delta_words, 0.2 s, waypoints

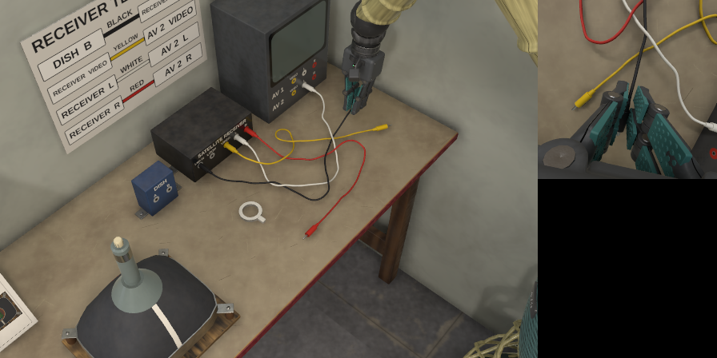R 175 1043 1107, -8 99 -9, -77 0 64, 10. Base. Camera 1119, -2 77 64, 100 3 0

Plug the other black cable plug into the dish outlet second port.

R left 30 up 28 near 22 ccw 8 close 10 B500500500
